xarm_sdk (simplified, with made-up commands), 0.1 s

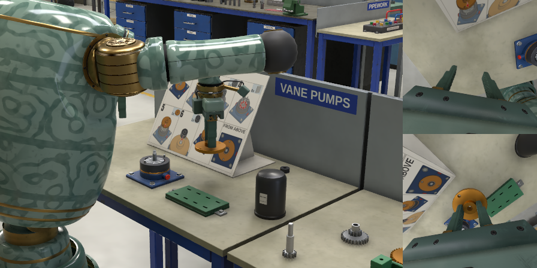R 450 -138 124, 0 0 -100, -53 -85 0, 30. L 428 221 131, 0 0 -100, -55 -84 0, 60. Base. Camera -616 -1279 659, 64 70 -31, 74 -67 0
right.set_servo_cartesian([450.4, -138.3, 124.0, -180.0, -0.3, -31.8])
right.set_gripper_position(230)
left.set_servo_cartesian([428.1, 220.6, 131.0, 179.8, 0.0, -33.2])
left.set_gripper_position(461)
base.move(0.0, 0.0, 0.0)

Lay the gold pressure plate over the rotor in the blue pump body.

right.set_servo_cartesian([422.4, -91.6, 126.6, -179.9, -0.1, -31.0])
right.set_gripper_position(151)
left.set_servo_cartesian([427.9, 221.0, 131.0, 179.8, 0.0, -33.2])
